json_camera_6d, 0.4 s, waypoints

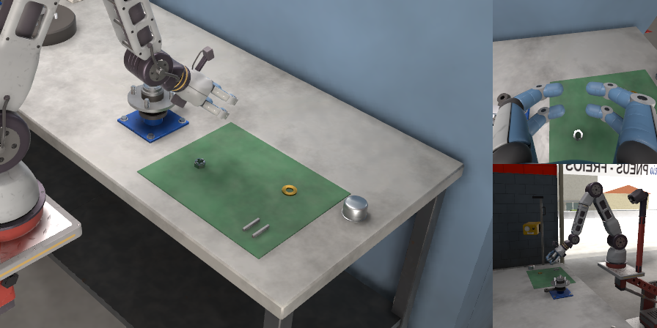R -56 -144 1658, 56 24 79, 63 50 -59, 30, tips 18 -23 130, 18 23 131, -18 24 131, -18 -23 131. Base. Camera 1049, 5 -79 -61
{"arm": {"position": [-0.056, -0.144, 1.658], "rotation": [0.540, -0.831, -0.132, 0.628, 0.503, -0.594], "gripper": 0.030, "thumb": [0.018, -0.023, 0.130], "index": [0.018, 0.023, 0.131], "middle": [-0.018, 0.024, 0.131], "ring": [-0.018, -0.023, 0.131]}, "base": [0.000, 0.000, 0.000]}

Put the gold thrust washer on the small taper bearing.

{"arm": {"position": [0.062, -0.062, 1.606], "rotation": [0.820, -0.572, 0.023, 0.416, 0.567, -0.711], "gripper": 0.030, "thumb": [0.018, -0.023, 0.130], "index": [0.018, 0.023, 0.130], "middle": [-0.018, 0.024, 0.131], "ring": [-0.018, -0.024, 0.131]}, "base": [0.000, 0.000, 0.000]}
